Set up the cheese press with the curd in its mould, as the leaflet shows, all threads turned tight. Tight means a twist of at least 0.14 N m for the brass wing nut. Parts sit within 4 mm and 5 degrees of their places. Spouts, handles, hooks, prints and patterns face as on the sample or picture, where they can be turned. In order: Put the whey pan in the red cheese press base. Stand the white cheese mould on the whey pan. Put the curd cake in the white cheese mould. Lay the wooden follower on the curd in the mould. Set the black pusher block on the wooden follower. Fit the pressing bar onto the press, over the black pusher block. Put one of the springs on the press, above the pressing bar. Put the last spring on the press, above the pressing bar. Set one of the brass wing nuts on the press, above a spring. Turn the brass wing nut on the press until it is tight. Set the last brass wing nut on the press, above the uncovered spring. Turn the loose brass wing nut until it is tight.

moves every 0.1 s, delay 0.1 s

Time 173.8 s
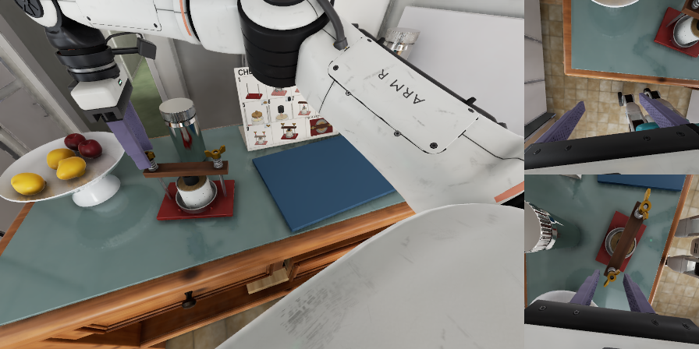C546 R433571331500600500543500410056e505510310 L406560253500600500585500552128e388494180 E469546

R500500500500446500500e500501500
R500500500500445500500
R500500500501445500500
R500500500500446500500
R501500500500446500500e500502502
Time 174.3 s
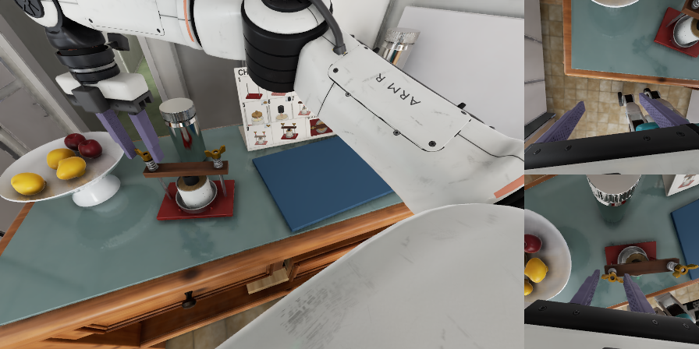C546 R433571331500600500600500491056e505512312 L406560253500600500585500552128e388494180 E469546

R501500500500446500500
R500500500501446500500
R500500500501446500500e499502501
R500500499500445500500
R500500500500445499460
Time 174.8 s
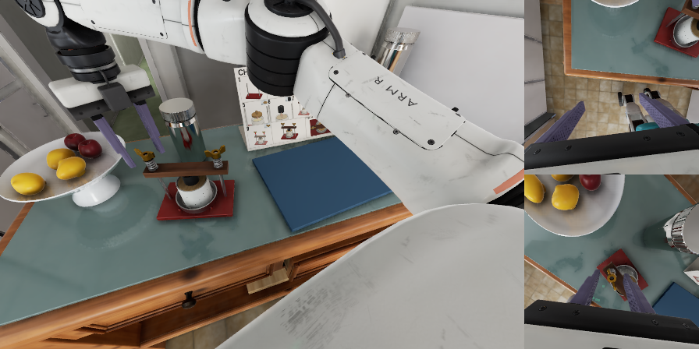C546 R433571331499600500559500580056e506513313 L406560253500600500585500552128e388494180 E469546

R500501500500446499460e498501498
R500500500500450500460
R500499500500469500500
R500500500500489500465
hold
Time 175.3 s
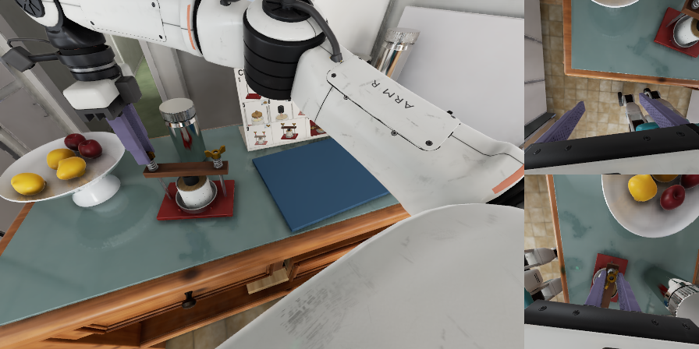C546 R433571331500600500484500599020e505514312 L406560253500600500585500552128e388494180 E469546

hold
hold
R500500500500500500492
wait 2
R500500500500523500500
R500501500500546500500
R500501500500554500500e501496499
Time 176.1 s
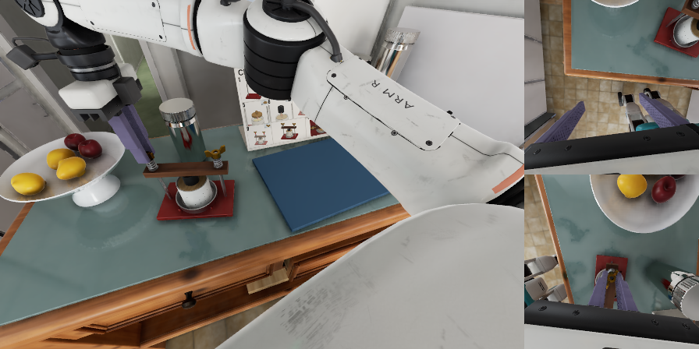C546 R433571331500600500508500600019e505515313 L406560253500600500585500552128e388494180 E469546

R500501500500554500500
R500501500500554500500
R500501500500554500500
R500501500500554500500e500494498
R500501500500555500500
